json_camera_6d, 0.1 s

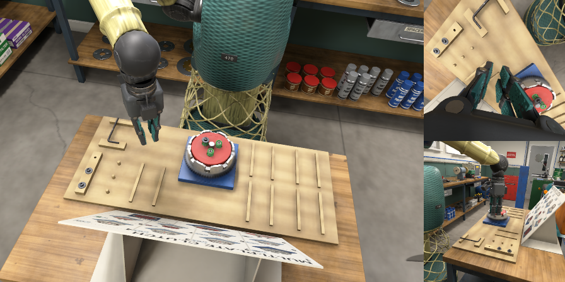R -162 -23 786, -8 62 78, 91 -28 32, 18. Camera 752, 8 -62 -78
{"arm": {"position": [-0.162, -0.023, 0.786], "rotation": [-0.414, -0.733, 0.539, 0.906, -0.277, 0.319], "gripper": 0.018}}

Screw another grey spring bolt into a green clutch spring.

{"arm": {"position": [-0.180, -0.019, 0.787], "rotation": [-0.640, -0.636, 0.430, 0.764, -0.465, 0.448], "gripper": 0.018}}
